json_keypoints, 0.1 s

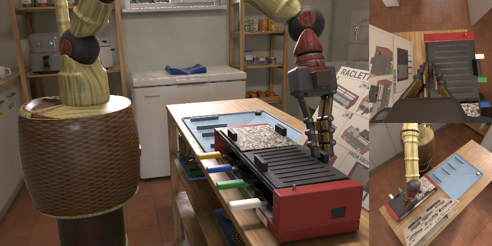R 549 -572 133, -3 -35 -94, -100 4 1, 12. Camera 112 -1204 408, 20 94 -28, 97 -22 -4
{"arm": {"points": [552.3, -530.0, 245.2, 565.1, -572.4, 132.6, 533.4, -571.0, 132.9]}}

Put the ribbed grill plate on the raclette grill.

{"arm": {"points": [558.5, -525.3, 237.8, 561.4, -570.3, 126.2, 541.3, -569.4, 127.1]}}
